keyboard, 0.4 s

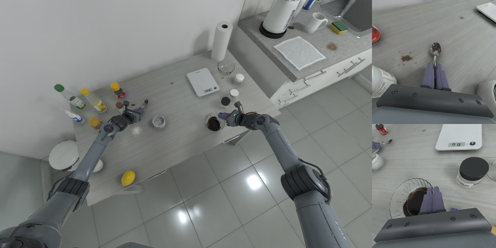R 212 791 411, -58 64 51, 71 8 70, 4. L -293 825 467, 26 63 73, 94 0 -33, 8. Base. Camera 844, 0 91 41, 100 0 0

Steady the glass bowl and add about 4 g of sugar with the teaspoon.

R> z2 L> d10 r33 s8 k3 q3
